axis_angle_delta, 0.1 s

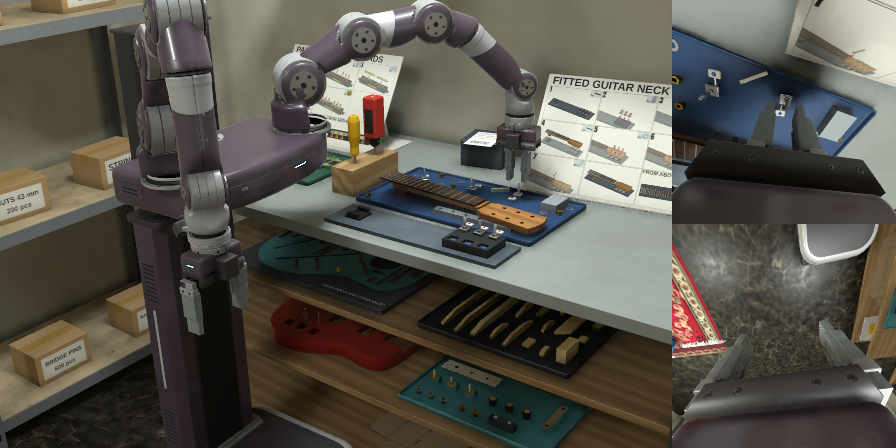R 301 -337 87, 0 0 -100, 0 100 0, 94. L 396 585 65, 0 0 -100, 99 12 0, 26. Base. Camera 1250 -1195 767, -58 72 -39, 79 61 -5

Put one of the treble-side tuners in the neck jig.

right position: 0.0 0.0 0.0; rotation: 0.57 -0.82 -0.01 0.1
left position: 0.2 0.2 -1.9; rotation: 0.67 0.16 0.72 0.7
base: 0.0 0.0 0.0
